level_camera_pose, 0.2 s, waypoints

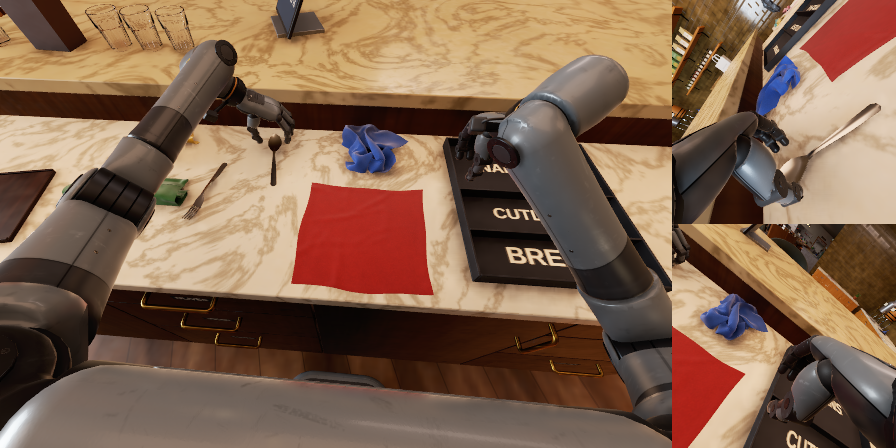R 259 369 393, 0 100 -1, 8 1 100, 41, tips 17 18 124, 26 75 124, 6 75 124, -15 75 121. L -172 475 607, 0 99 15, -99 2 -12, 57, tips 17 -10 123, 27 -83 125, 6 -84 125, -16 -84 121. Base. Head 5 56. Camera 510, 0 83 56, 100 0 0
R565592348500600499508501600041t500500500i500500500m500500500r500500500 L457619402500599515401502488057t500500500i500500500m500500500r500500500 B500500500 E500500

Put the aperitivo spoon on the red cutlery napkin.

R565592348500600499508501600040 L457619399501599515401502488057 B511500500
